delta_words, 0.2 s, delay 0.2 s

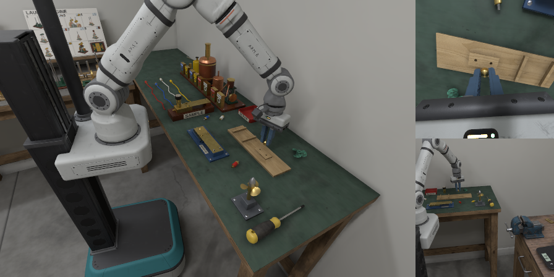R 226 478 618, 1 100 0, -70 1 71, 14. Camera 1426, 2 61 79, 100 -3 0

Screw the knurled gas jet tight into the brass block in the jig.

R left 81 up 8 away 39 ccw 46 close 14
